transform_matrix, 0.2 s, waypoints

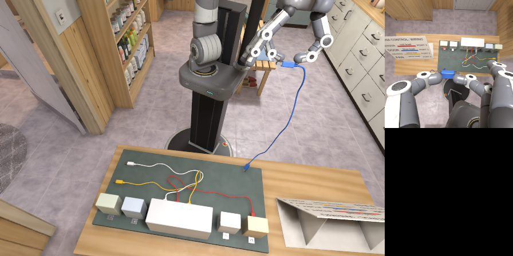R 343 353 616, 38 15 -91, 37 -93 0, 22, tips 0 -26 158, 30 95 176, 0 19 160, -30 100 174. Base. Camera 850 355 886, -56 -28 -78, -49 87 4
matrix: 0.849 0.372 0.375 0.343 0.339 -0.928 0.154 0.353 0.406 -0.003 -0.914 0.616; gripper: 0.022; thumb: 0.000 -0.026 0.158; index: 0.030 0.095 0.176; middle: 0.000 0.019 0.160; ring: -0.030 0.100 0.174
base: 0.000 0.000 0.000

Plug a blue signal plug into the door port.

matrix: 0.850 0.376 0.370 0.343 0.341 -0.927 0.158 0.353 0.402 -0.008 -0.916 0.616; gripper: 0.007; thumb: 0.000 -0.017 0.154; middle: 0.000 0.006 0.153; ring: -0.030 0.100 0.175
base: 0.000 0.000 -0.001
